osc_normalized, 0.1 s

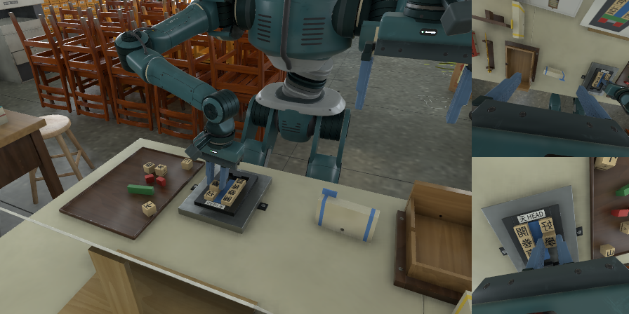R 420 -73 59, -1 -11 -99, 1 -99 11, 23. L 482 282 346, 0 0 -100, 0 -100 0, 110. Base. Camera 967 240 538, -76 -36 -54, -42 91 -2

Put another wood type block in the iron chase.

[0.003, 0.005, -0.008, 0.011, -0.007, 0.000, 0.77, 0.000, 0.000, 0.000, 0.000, 0.000, 0.000, -1.00, 0.000, 0.000, 0.000]
